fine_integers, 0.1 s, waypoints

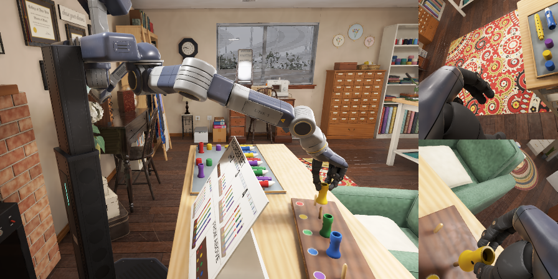R 335 -760 139, -2 -1 -100, 88 -48 -1, 18, tips 15 28 124, 24 59 125, 6 61 126, -10 43 56, -22 42 51. L 443 249 332, 0 0 -100, -94 34 0, 49, tips 15 -15 124, 24 -79 125, 6 -79 125, -10 -40 66, -22 -39 59. Base. Camera -404 -1007 496, 68 68 -29, 71 -71 -1
33493,-76014,13875,26983,16047,-396,1781,1517,2758,12449,2433,5938,12507,646,6140,12574,-970,4323,5574,-2182,4165,5106,44251,24866,33185,-18013,25704,5,4950,1513,-1475,12418,2360,-7942,12542,609,-7908,12516,-999,-4005,6606,-2163,-3871,5924,0,0,0

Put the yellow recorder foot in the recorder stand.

33464,-76128,13074,26886,16125,-444,295,1618,4504,11950,2289,5176,12259,581,5190,12173,-1020,4280,5581,-2120,4080,5176,44236,24888,33167,-18054,25703,61,4891,1527,-1454,12418,2359,-7978,12542,680,-7916,12512,-935,-4018,6577,-2138,-3865,5915,33,27,4
